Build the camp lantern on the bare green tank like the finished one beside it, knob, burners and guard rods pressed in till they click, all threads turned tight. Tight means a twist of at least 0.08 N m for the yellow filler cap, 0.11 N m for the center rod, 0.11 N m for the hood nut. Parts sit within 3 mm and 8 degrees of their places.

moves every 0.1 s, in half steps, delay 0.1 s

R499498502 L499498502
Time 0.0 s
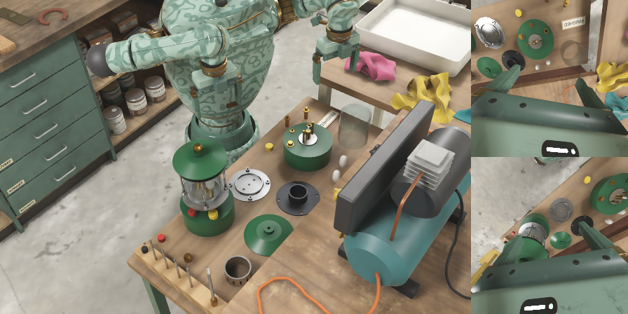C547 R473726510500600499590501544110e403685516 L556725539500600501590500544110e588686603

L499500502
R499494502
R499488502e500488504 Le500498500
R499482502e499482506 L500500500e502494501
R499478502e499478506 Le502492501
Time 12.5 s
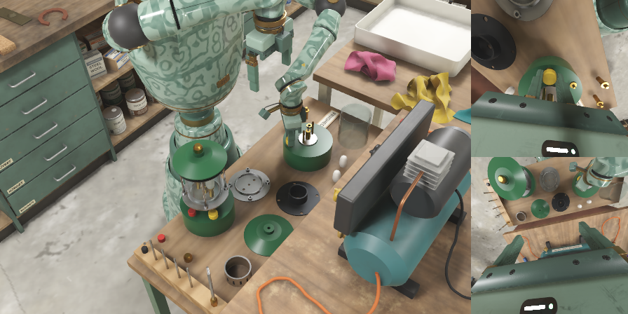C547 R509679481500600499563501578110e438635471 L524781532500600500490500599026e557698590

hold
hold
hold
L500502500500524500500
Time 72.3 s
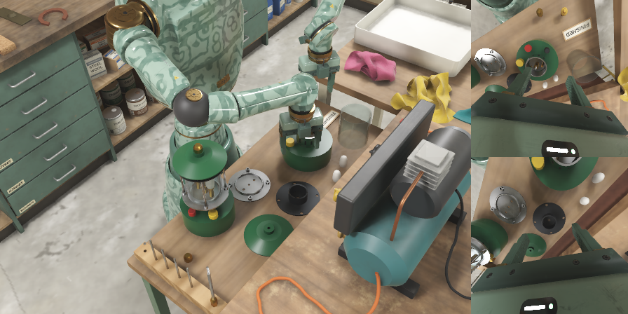C547 R528757496500600500598500519085e460692472 L543748546500600501597500523069e567662607

R430474398 L408544429500484500508
R422474404 L408546429498484501500
R416474408 L407546427498484501507
R410474415 L407546427497486500500
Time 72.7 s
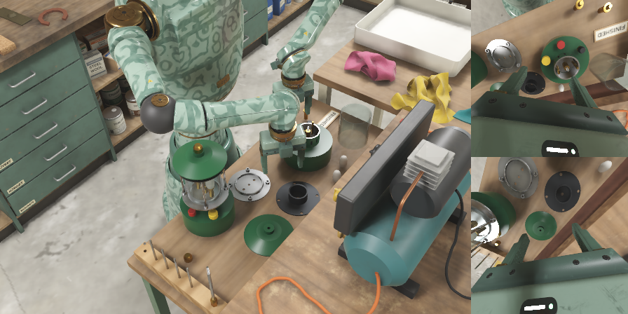C547 R513752474500600500598500519085e443686462 L524758532500600501594500534084e558668585

R404474420500500500500 L407546427497486500508
R400476425 L408546429497484500500
R403476435 L414554432498484501507e415564437
R412480446e416490498 L420566438498486501500e421598459
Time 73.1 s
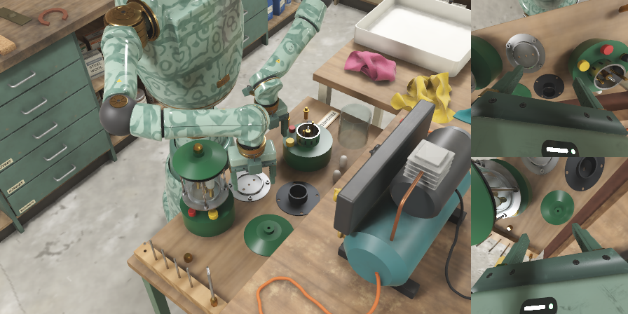C547 R494747457501600500598499519085e422681457 L504768517500600501590499545099e542677567

R431484459498500501500 L441576452497490500500e434616482
R452492473 L467580473e448602497
R474494485 L488568487499498498500e462578509
L499552496e476554511
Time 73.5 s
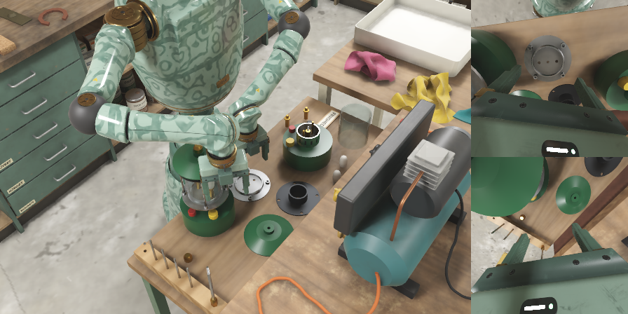C547 R478743448500600500598500519085e407679457 L491783507500600501586500551106e527698562

L503532500e489530508
hold
L503502500
hold
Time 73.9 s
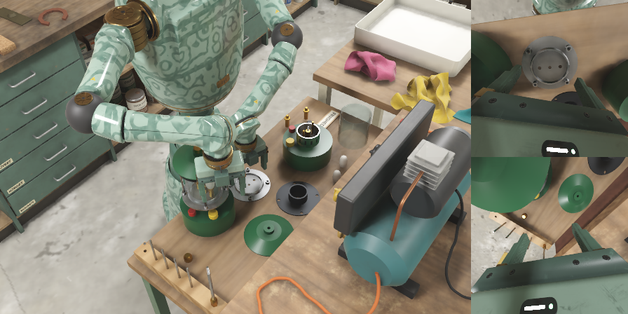C547 R477743447500600500598500519085e406679457 L490790506500600501586500551106e524706563

L501500502
hold
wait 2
L500522500
L501544502
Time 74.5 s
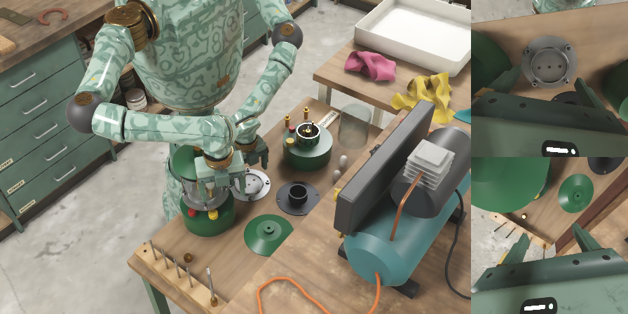C547 R477743447500600500598500519085e406679457 L490790506500600500586500551106e524706563

L500550503
L498542501
L498524501
hold
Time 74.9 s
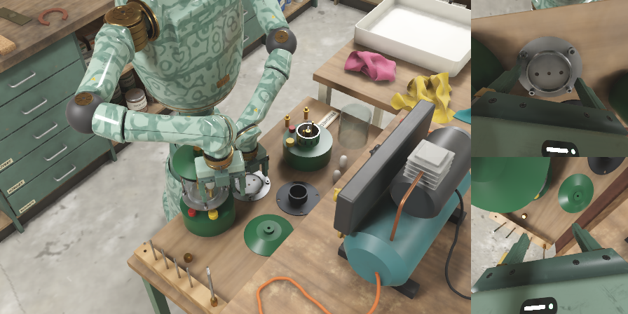C547 R477743447500600500598500519085e406679457 L490800506500600501586500551106e519712564

hold
L500500500
L500500500500500500460
L500500500500500500460
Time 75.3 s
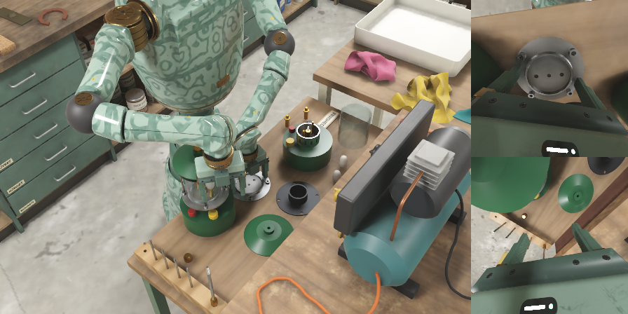C547 R477743447500600500598500519085e406679457 L490801506500600500586499551105e518712564

L500498500500500500460
L500498500500500500490
L498498501500500500490
L498498501500500500490
hold
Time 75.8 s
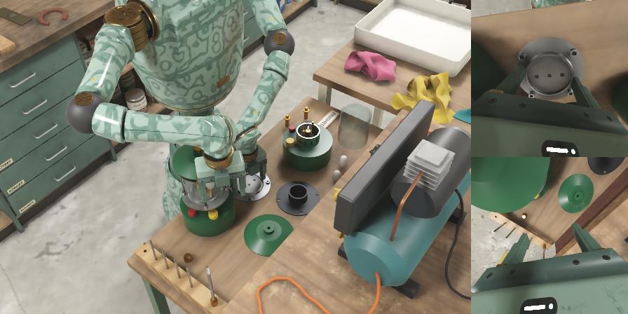C547 R477743447500600500598500519085e406679457 L490801506500600501586499551091e518712564

hold
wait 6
L500474503
L502446503
L510414507
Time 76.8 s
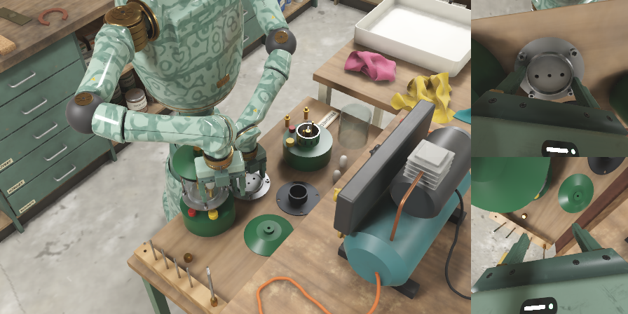C547 R477743447500600500598500519085e406679457 L490798506500600500586499551091e519711564

L521392514e570426502
L541386527e584418514
L560394540e589422531
L576410550501498502500e589434548
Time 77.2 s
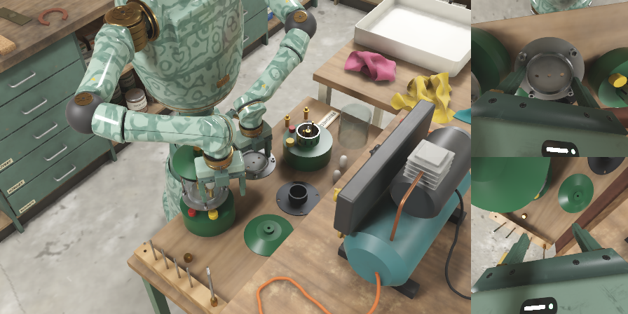C547 R477743447500600500598500519085e406679457 L497777510500600500586500551091e533698565

L588424556e587440562
L595442563
L602456568
L606472568500498500500
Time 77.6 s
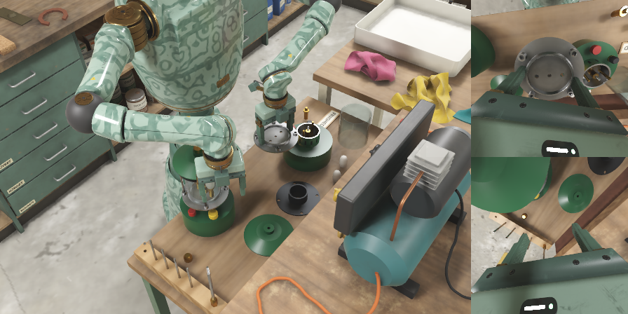C547 R477743447500600500598500519085e406679457 L515763522500600500586500552091e552686578

L603486567
L587506559
L569520545
L539530525
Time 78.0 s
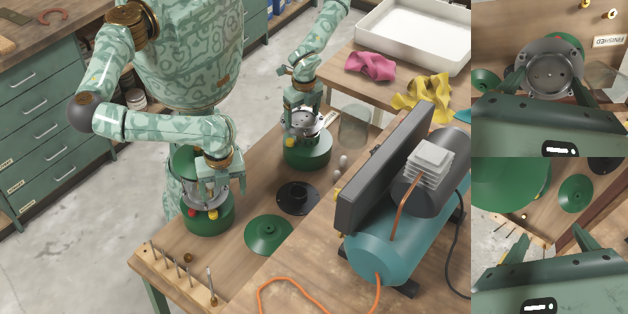C547 R477743447500600500598500519085e406679457 L535762535499600500585501552091e564683596

L514528509
L501518502
hold
hold
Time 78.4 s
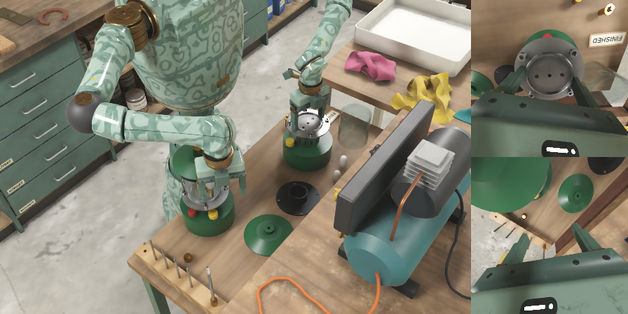C547 R477743447500600500598500519085e406679457 L538767537500600500585500553091e565686600

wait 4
L501498502
L503500500500498500500
L502504499500496500500
L500508500
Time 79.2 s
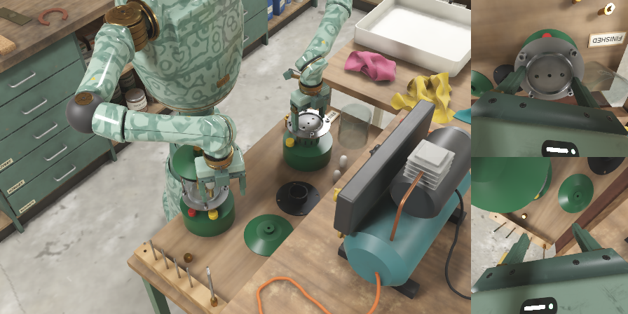C547 R477743447500600500598500519085e406679457 L539767537500600500585500553091e565686600

L498510501
L498510501
L498510501
L498510501
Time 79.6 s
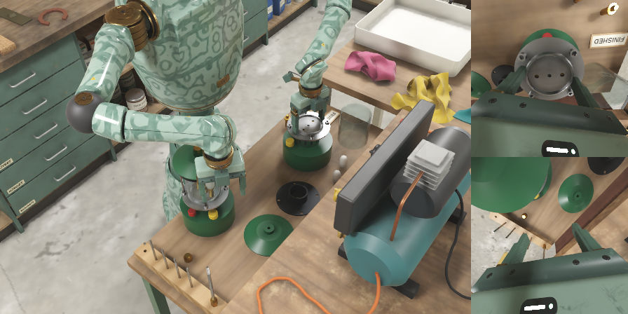C547 R477743447500600500598500519085e406679457 L539769537500600500584500554091e565688600

L498510501
L500510500
L500510500
L498508501
